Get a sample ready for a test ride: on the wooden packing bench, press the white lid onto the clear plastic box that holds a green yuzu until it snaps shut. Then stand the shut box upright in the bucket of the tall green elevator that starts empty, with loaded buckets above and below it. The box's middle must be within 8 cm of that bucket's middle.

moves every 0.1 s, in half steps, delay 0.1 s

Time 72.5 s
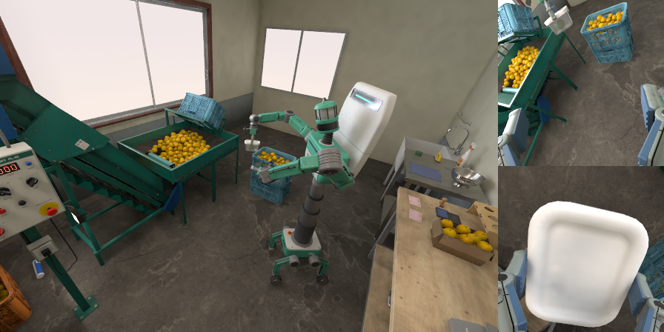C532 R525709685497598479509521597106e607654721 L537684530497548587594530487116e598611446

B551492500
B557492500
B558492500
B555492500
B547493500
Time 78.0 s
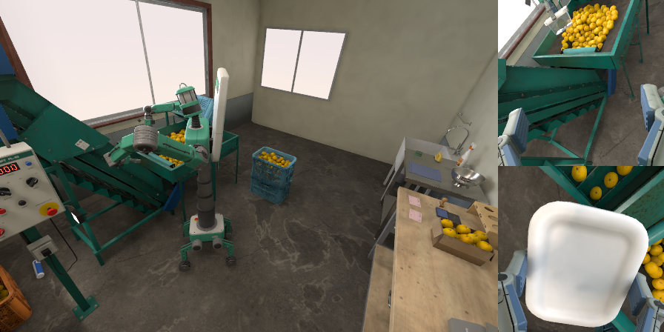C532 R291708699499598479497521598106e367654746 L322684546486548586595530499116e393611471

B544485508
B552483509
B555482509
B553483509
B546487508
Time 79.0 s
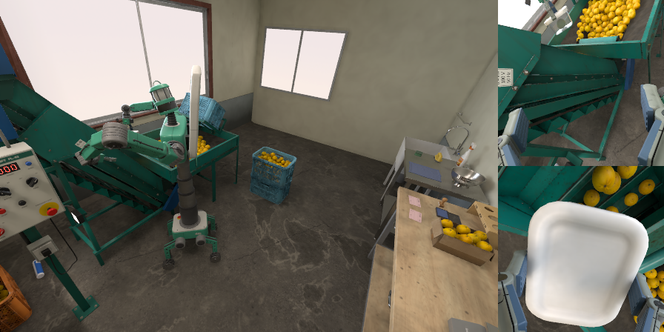C532 R246709697501598479492521597106e322654747 L284685547482548586595530503116e361611474

hold
hold
hold
hold
hold
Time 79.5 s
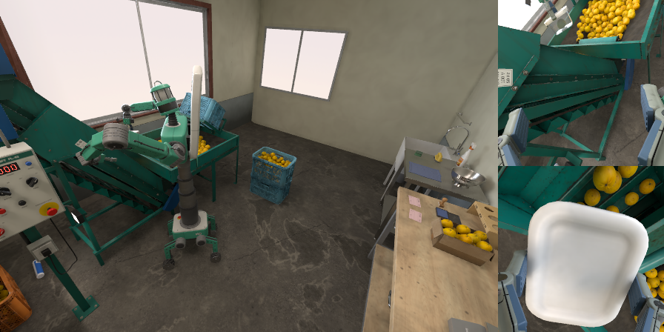C532 R246710698501598479492521597106e322654747 L284685547482549586596530503116e360611475

hold
hold
R477516486502516499500
R452538477504530500500
R443546471504536500500
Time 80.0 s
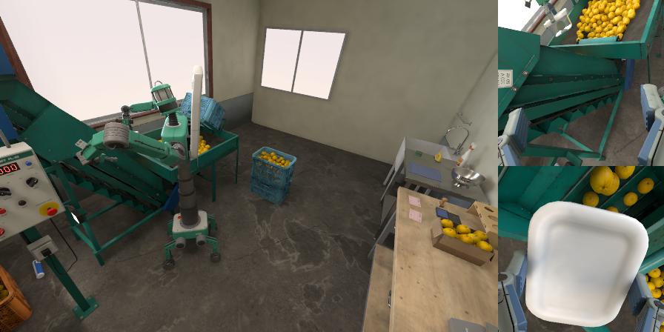C532 R241714695500598480503520598106e317653744 L284685547482549586595530503116e361611475

R443546471505538502500 L501498497
R443544471505538502500
R444544473504536500500
R444544473504536500500
R443546471505536502500
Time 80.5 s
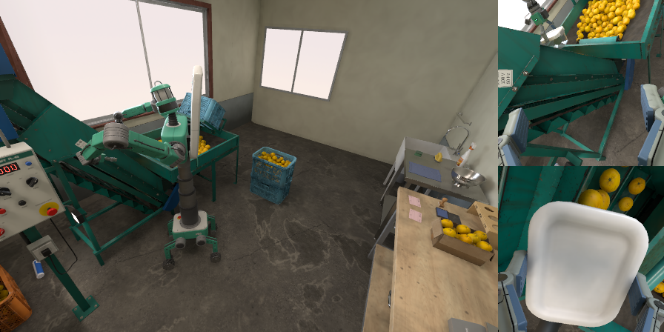C532 R225728688494599486537516592106e304654731 L284685547482549586595530503116e361611475

R444548469503532503500
R449550469503526503500
R457550470503518501500
R466550469501510502500
R473544472501504502500
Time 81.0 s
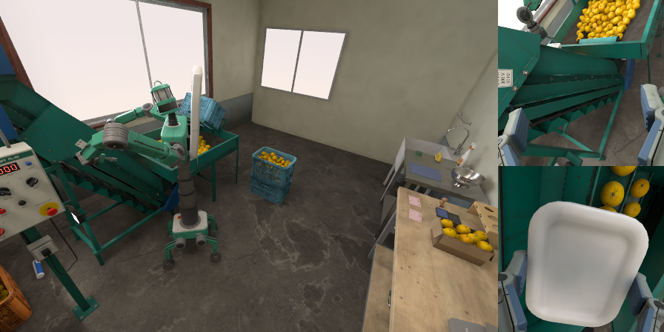C532 R211743680491599489555514583106e292662714 L284685547482549586595530503116e361611475

R482538477
R489530483
R495524489
R501510493
hold
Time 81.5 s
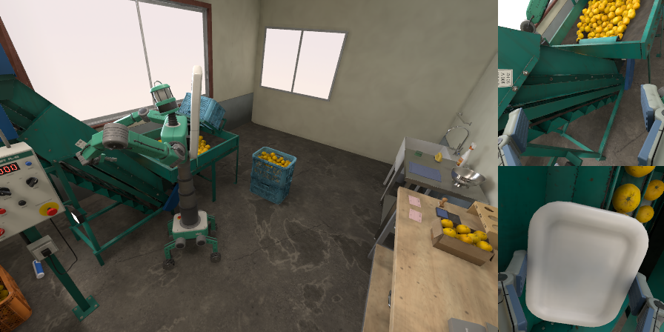C532 R207752676491599490555514582106e289668707 L284685547482549586595530503116e361611475

hold
hold
hold
R502496499500500500510
hold
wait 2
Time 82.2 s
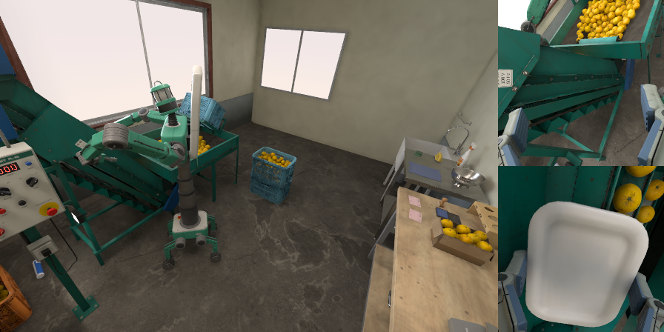C532 R207752676491599490555514582107e289668707 L284685547482549586595530503116e361611475

hold
hold
R504492498
R507474501
R514452507
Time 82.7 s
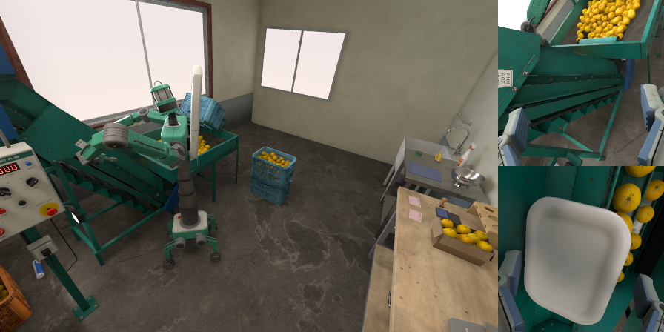C532 R207751676491599490555514582116e289667708 L284685547482549586595530503116e361611475

R527432519501500502500
R539420527502500504500
R556424536506502510500
R570434538514504518500
R580444537518504523500e567458580
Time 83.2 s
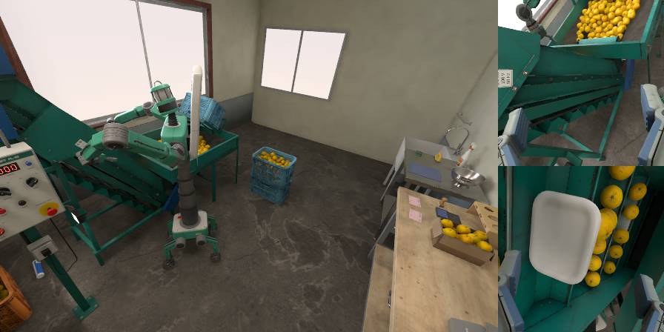C532 R217733683484599494555514582116e300652726 L284685547482548586595530503116e361611475

R584448537520506527500
R584450537520506528500
R579452535517504525500
R550470521511502515500
hold
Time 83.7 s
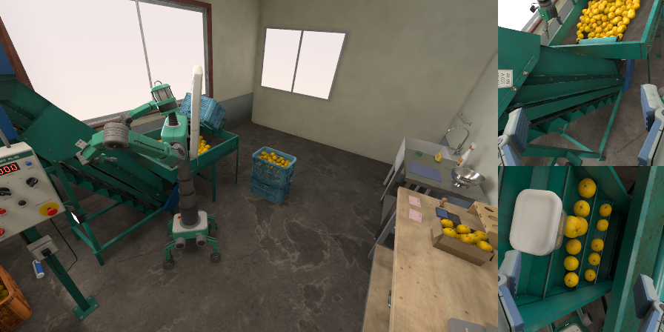C532 R238720693461591510555515582116e319648744 L284685547482548586595530503116e360611475

hold
R499498498
hold
hold
hold
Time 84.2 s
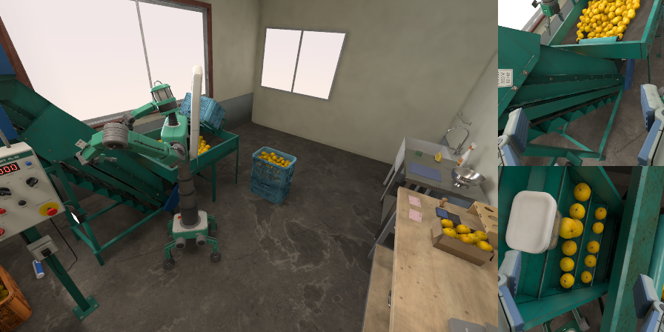C532 R238720693460591511555514583116e319648744 L284685547482548586595530503116e360611475

hold
hold
hold
hold
hold
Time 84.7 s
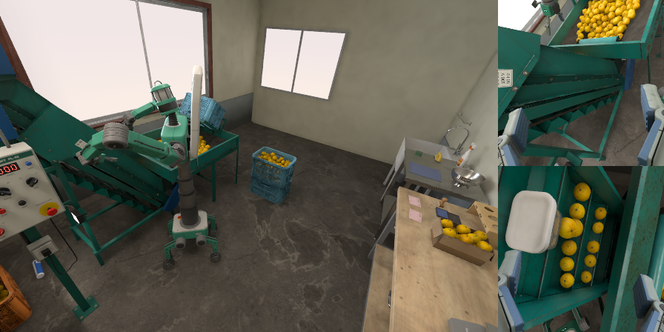C532 R238720693461591511555514583116e319648744 L284685547482548586595530503116e360611475

hold
hold
hold
hold
hold
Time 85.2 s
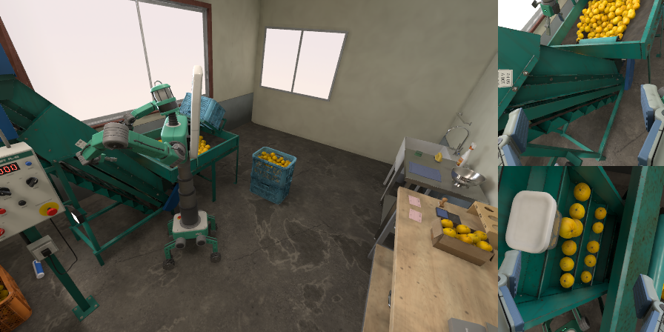C532 R238720693461591511555514583116e319648744 L284685547482549586595530503116e360611475

done
